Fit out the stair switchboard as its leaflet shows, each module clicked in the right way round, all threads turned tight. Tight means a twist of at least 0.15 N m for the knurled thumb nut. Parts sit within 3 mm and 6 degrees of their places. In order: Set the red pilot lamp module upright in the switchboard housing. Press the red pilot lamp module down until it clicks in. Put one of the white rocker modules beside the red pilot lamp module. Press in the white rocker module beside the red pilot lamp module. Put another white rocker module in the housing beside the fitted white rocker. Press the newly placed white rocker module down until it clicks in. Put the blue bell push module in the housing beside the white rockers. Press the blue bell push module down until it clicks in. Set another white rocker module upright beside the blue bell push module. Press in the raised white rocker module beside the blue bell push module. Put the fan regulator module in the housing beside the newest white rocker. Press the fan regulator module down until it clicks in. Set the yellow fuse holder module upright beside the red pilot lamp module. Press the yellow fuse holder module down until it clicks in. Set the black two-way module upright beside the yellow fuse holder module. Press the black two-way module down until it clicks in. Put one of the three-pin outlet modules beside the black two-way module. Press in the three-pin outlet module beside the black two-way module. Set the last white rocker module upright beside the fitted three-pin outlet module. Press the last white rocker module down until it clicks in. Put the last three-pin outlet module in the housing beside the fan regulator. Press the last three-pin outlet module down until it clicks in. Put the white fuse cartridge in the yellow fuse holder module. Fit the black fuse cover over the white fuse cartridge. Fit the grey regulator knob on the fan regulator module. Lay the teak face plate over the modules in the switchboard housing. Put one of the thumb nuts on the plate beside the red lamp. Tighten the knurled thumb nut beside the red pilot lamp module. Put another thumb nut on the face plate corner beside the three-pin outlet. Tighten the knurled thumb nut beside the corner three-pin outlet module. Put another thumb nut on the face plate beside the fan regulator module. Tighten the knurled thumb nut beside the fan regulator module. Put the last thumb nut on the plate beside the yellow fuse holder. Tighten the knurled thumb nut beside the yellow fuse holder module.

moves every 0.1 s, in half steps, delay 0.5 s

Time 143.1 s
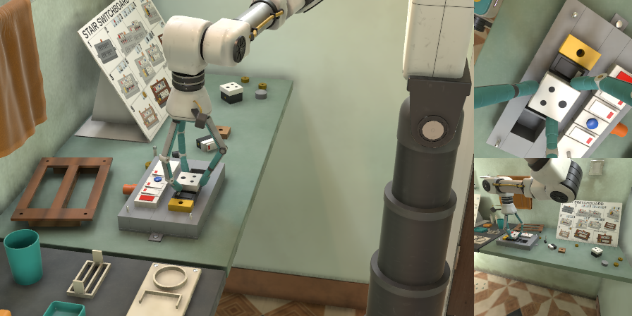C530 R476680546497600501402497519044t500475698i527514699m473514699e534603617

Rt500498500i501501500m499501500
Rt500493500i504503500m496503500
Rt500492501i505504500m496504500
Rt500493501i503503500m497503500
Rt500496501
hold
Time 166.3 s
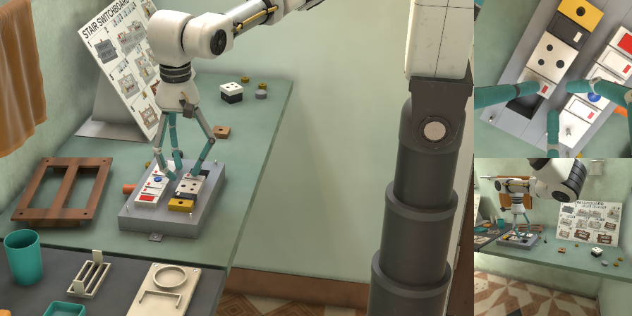C530 R471681556502600499402502519035t500476699i521512699m479512699e536603619

R528478618500478500500t500487499i512507500m488507500
R532492641500474500500t500489499
R533496648500470500500
R533496650500470500500i502501500m498501500e582434566
R533498648500470500500
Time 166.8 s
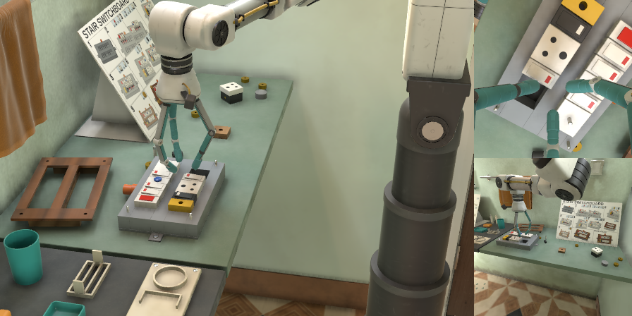C530 R472676560501600500401501517037t500475701i521512699m479512699e538600622

R532498647500472500500
R532498647500472500500
R532496647502472501500
R533496650502472501500
R533496650502472501500
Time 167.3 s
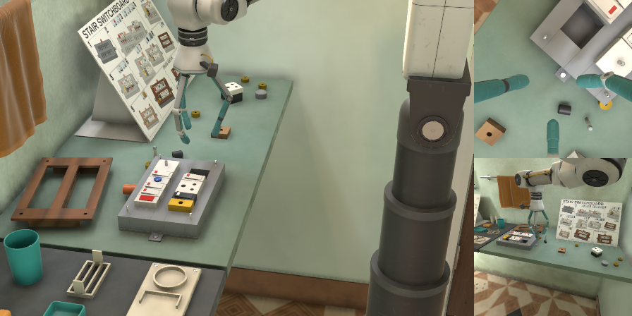C530 R478674589500600500400500497064t500461699i533519699m467519699e555589638

R533496648501470498500
R533498648501470498500
R532498647500470500500
R532496647502472501500
R531496643502472501500e509480505
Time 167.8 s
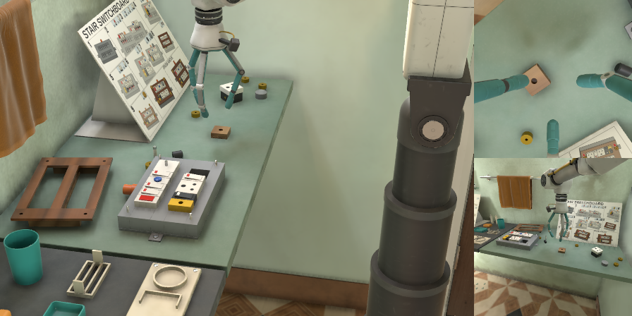C530 R485674621500600500403500476064t500461699i533519699m467519699e570577646

R528496624502476501500
R522496598502480501500
R516496560
hold
hold
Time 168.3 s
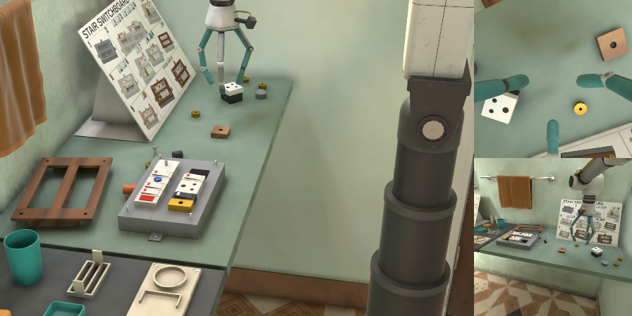C530 R492674654500600499410500456064t500461699i533519699m467519699e578570649

hold
hold
hold
R501514496
R501528496
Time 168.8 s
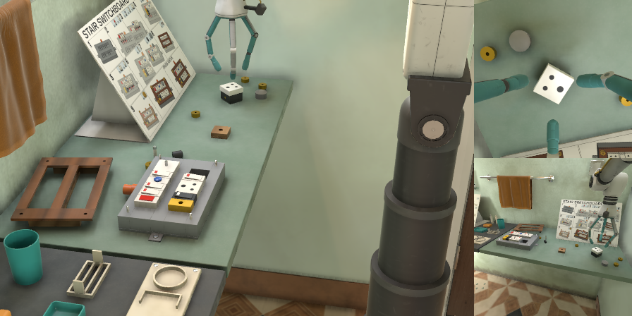C530 R496674674500600499417500445064t500461699i533519699m467519699e579567649

R500542496
R500544496
R501544496
R502540494
R501526496
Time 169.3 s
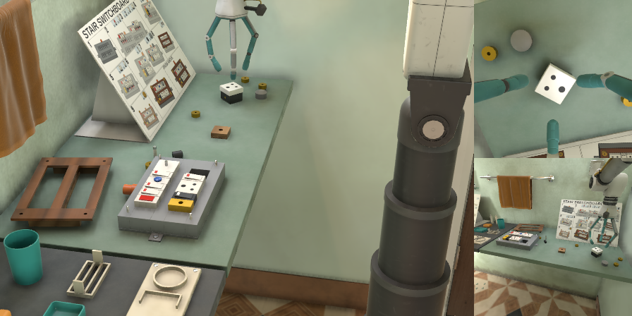C530 R496675674500600500417500445064t500461699i533519699m467519699e579568649

R501512496
hold
Rt500503500i498499500m502499500
Rt500508500i493496500m507496500
Rt500512500i490494500m510494500
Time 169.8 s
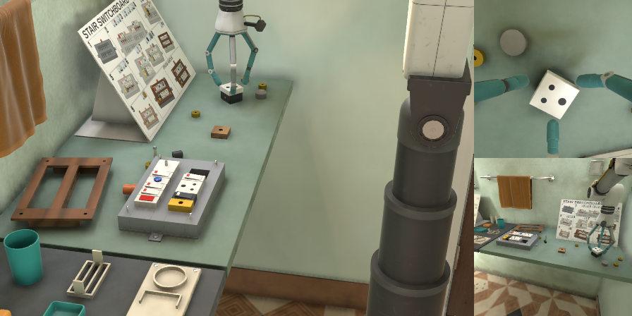C530 R496684673500600500417500445064t500461699i533519699m467519699e576572648

Rt500511500i490494500m510494500
Rt500501499i496498499m504498499
Rt500505498i487494496m513494496
Rt500513495i478488492m522489492
Rt500515495i476488492m524489492
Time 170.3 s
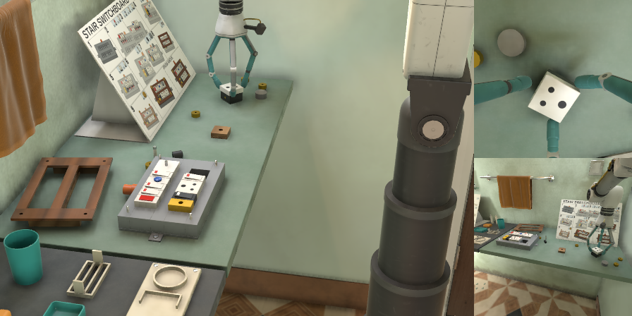C530 R496686673500600500417500445054t500467699i529517699m471517699e576573648

Rt500514496i477489493
hold
Ri476489493
hold
Rt500512497i476490493
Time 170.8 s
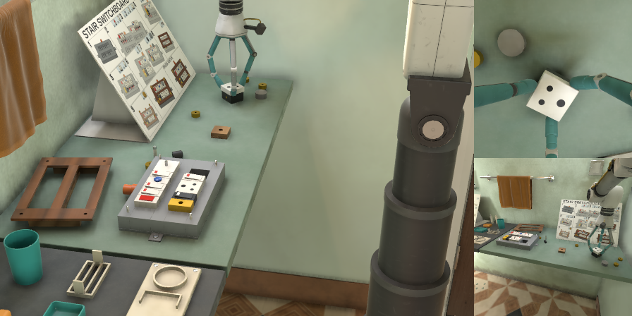C530 R496686673500600500417500445045t500473698i527513699m473513699e576573648

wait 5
R501494498
hold
hold
hold
R501462496
R500428494
R498404471500504500500i475490492
R494408442500512500500
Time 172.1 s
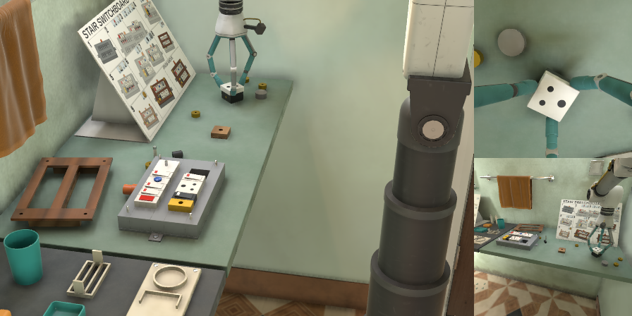C530 R496686673500600500417500445045t500474697i527514699m473514699e576573648

R489436400500520500500
R482466367500526500500m525491492
R480488345500532500500
R479496338499534502500e478514496
R477496335499534502500
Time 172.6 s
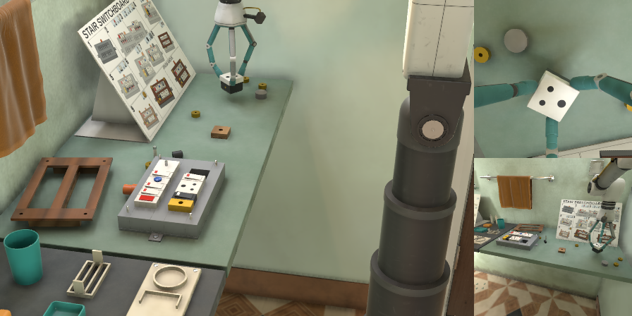C530 R495679673500600500417500445045t500474697i527514699m473514699e578569649

R479496336499532502500
R479498336497532501500
R479498338497534501500
R477498337497534501500
R477496337499534502500
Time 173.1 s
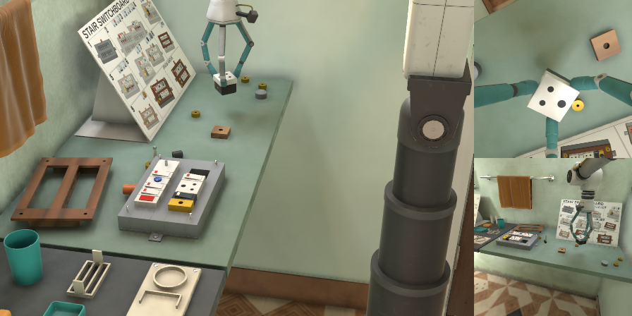C530 R492669649500600501408500460045t500474697i527514699m473514699e579568649

R479498338499534502500
R479498338499534502500e423560455
R479498336497534501500e417560447
R479498342497532501500
R483508365497526501500t500511498i475491492
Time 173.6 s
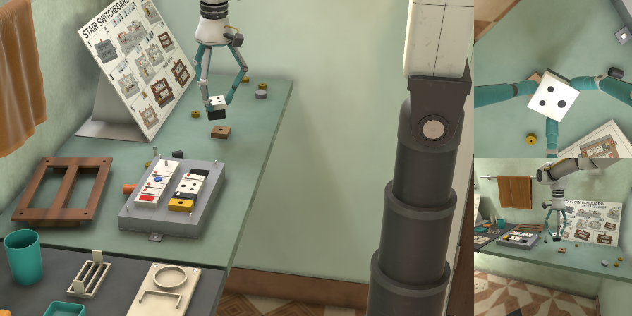C530 R486669611499600500401499486045t500474697i527514699m473514699e569577646

R487518399499520502500
R495518440
R500510472500506500500
hold
hold
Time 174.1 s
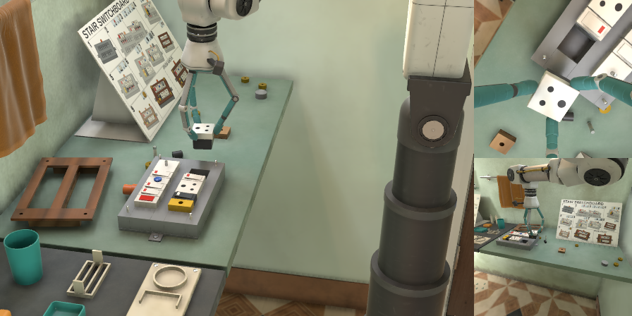C530 R481669576498600500401498511045t500474697i527514699m473514699e551591635

hold
hold
hold
R501498498m526492492
R501500498
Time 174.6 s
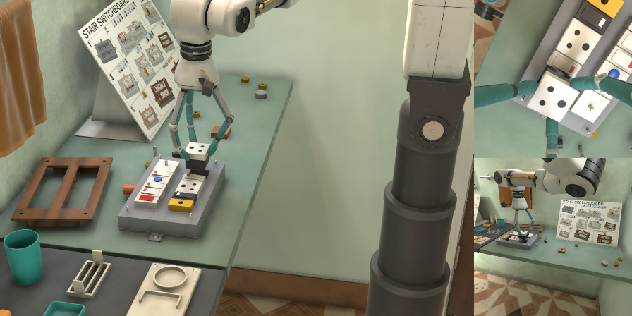C530 R479672563498600500402498520045t500474698i526514699m473514699e544598628

hold
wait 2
R503510499503502503500t500510498i473491492m525490492
R504522500504504506500
R505528498
R503526497
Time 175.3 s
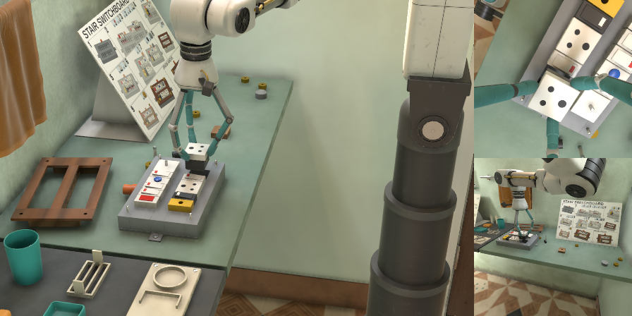C530 R479673563498600500402498521045t500474698i527515699m474515699e544598628

R503524497
R503522499
R501514498
R501506498
hold
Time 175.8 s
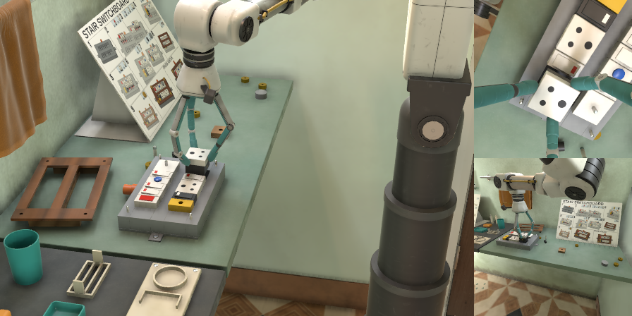C530 R479676563496600502403496522045t500474698i527515699m473515699e546599627

hold
Rt500508498i480493494m520494494
Rt500503500i493498499m507498499
Rt500499500i501500500m499500500
Rt500499500i501501500m499500500
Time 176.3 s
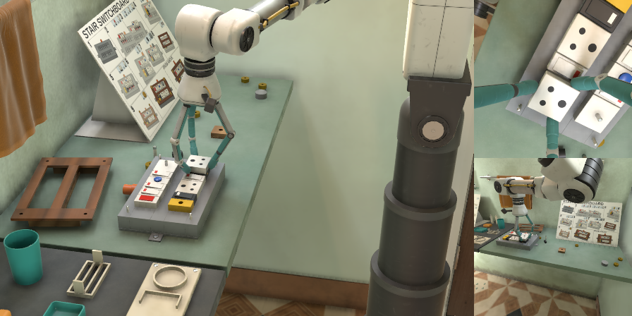C530 R479680563496600502403495522045t500474698i527515699m473514699e546601626

Rt500498500i501501500m499501500
Rt500498500i501501500m498501500
Rt500493500i504503500m496503500
Rt500492501i505504500m495503500
Ri505505500m498502500
Rt500497500i504504500
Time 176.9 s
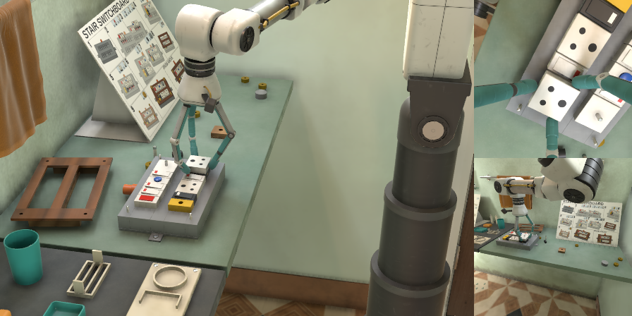C530 R479680563496600502403495522049t500472698i529515699m471515699e546601627

Rt500498500
Ri499499500
Ri498498500m500501500
Ri497498500
hold
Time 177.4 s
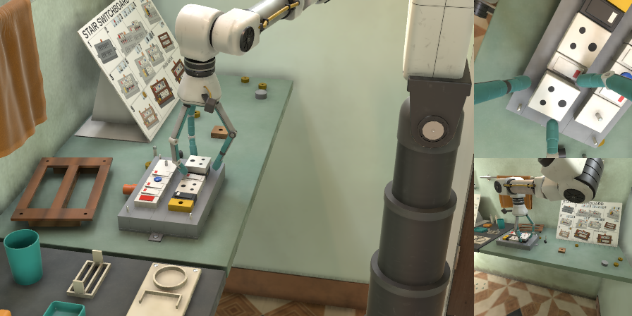C530 R479680563496600502403495522063t500464699i534520699m467518699e546601627

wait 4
R501488498498500495500
R500478500497500490500
R498468499
R501470498t500502500i498498500m502499500
R501478496t500508500i493496500m507496500
R499488497t500511500i490494500m510494500
R499494497t500511500i490494500m510494500
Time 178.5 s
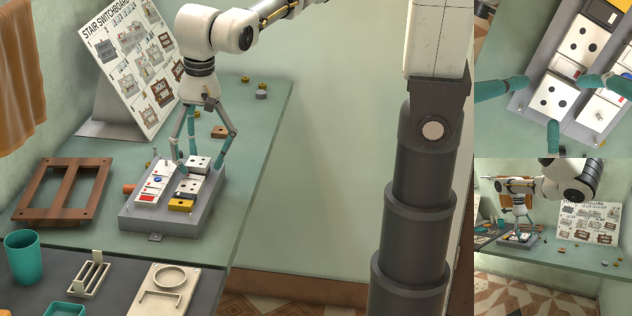C530 R479679563497600501403497522063t500462699i533520699m468519699e546601627

Rt500511500i490494500m510494500
Rt500502500i497498500m502498500
Rt500508498i490494497m510494497
Rt500503500i498499500m502498500
R501500498t500504499i495497499m505497499
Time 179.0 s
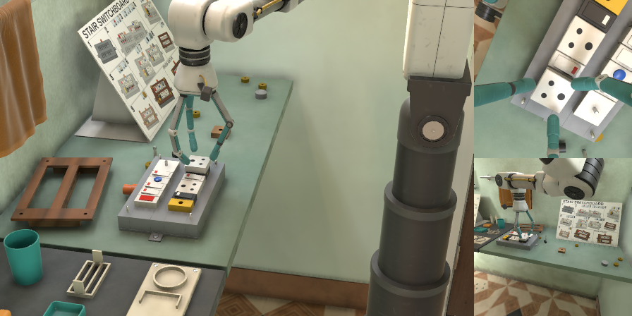C530 R479675563500600500403500522044t500472699i525514699m476515699e544599627

R501512498t500510497i488493496m512493496
R503526499t500500501i500500501m501500500
R503532499t500505499i494497498m506497498
R503530499t500494503i508505504m491505504
R503532499t500495502i508505503m493504503e504504500
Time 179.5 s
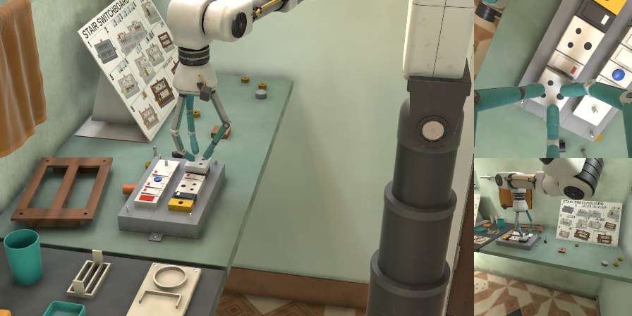C530 R479675563500600500403500522021t500482698i514508698m486508698e544599627

R502530501t500493503i510506504
R503530499t500492503i511506504m492505503
Rt500492503i510506504m492505503
Rt500492503i509506503
Rt500491503i510506503m493505503
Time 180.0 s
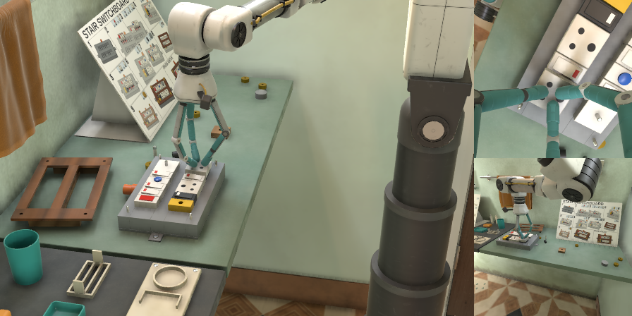C530 R479680563500600500402500522010t500487698i509505697m491505697e545601626

Rt500490503i510506503m493505503
Ri510506503m492505503
R505508498t500489503i510506503
R507488498t500489503m492506503
R496474509t500497501i502501501m499501501
R478464530t500511497i487493496m512493496
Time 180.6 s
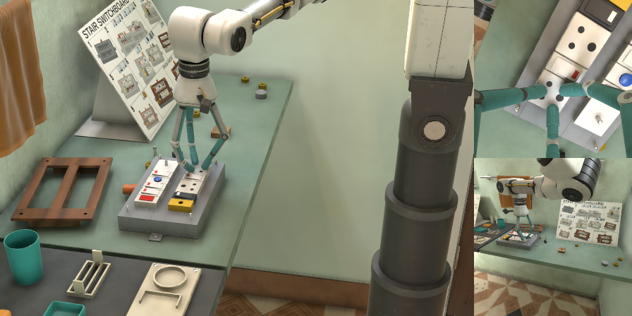C530 R478681563499600500402499522018t500485699i514508699m486508699e544601626

R452466559t500522493i475486491m524486491
R430478587t500521492i475486489m524486489
R412488606t500496502i505502503m495503503
R406494616t500491504i509505504m491506504
R412496608i508505504
R427496590
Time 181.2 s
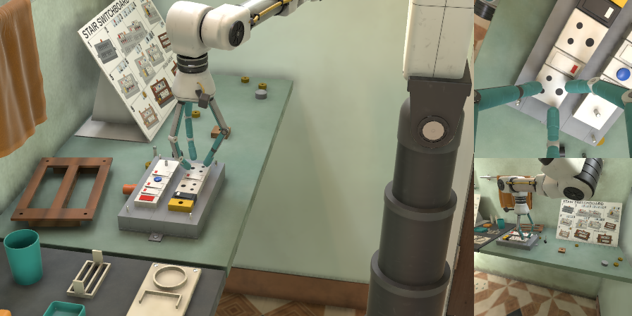C530 R477678565500600500402500522023t500482700i517509699m485509700e544599627

R449496562e480484497
R473496532e487486499
R491496512e496494500
Re499498502
hold
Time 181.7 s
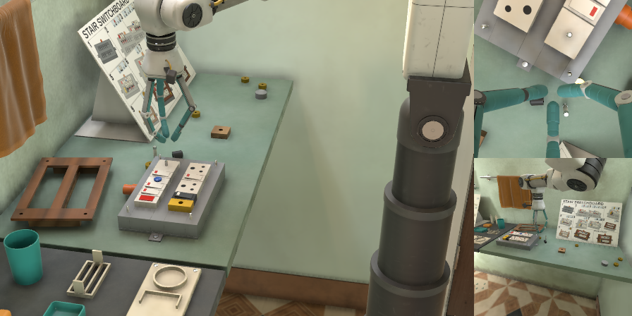C530 R460676587500600500403500522015t500485699i512507699m488507699e541593629

hold
R501514496
R501532496
R503544497
R503546499500500500500
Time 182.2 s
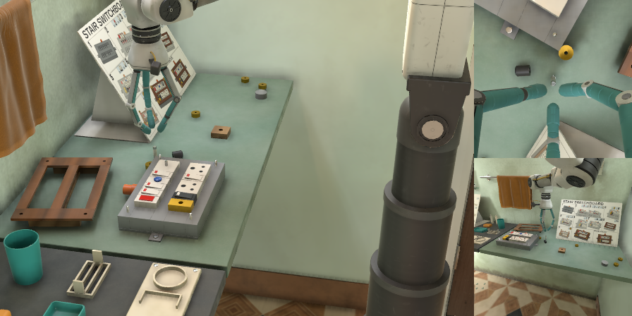C530 R453676596500600500402500522017t500485700i513507699m487508699e538591628

R503546499
R501544496
R501530496
hold
hold
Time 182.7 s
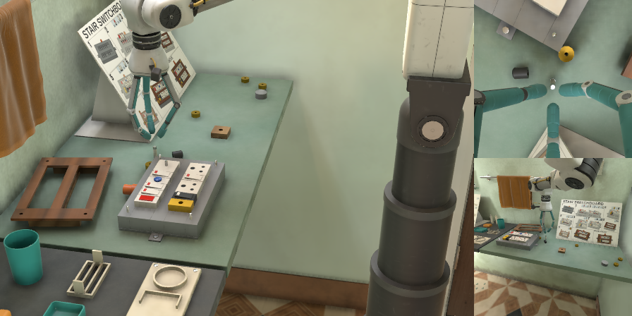C530 R453680596500600500403500522017t500485700i513507699m487508699e538593627

Rt500503500i498499500m502499500
Rt500505500i496498500m504498500
Rt500505500i496498500
Rt500505500i496498500m504497500
Rt500505500i496498500m504497500
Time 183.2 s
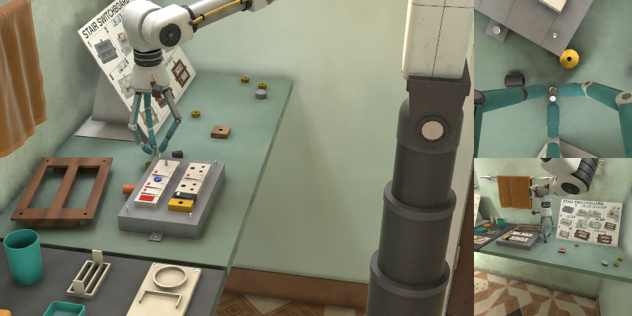C530 R453688595500600500402500522017t500485700i513507699m487508699e538596625

Rt500505500i496497500m504497500
Rt500503498i495497498m504497498
Rt500508496i489493495m511494495
Rt500513494i483490492m517490492
Rt500514495i483490492m517490492
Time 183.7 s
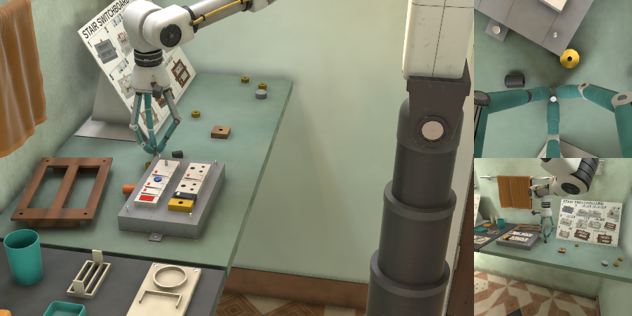C530 R453688596500600500403500522007t500491700i509505700m491505699e538596625

Rt500513495
Rt500512496i483491492
hold
hold
R501464498
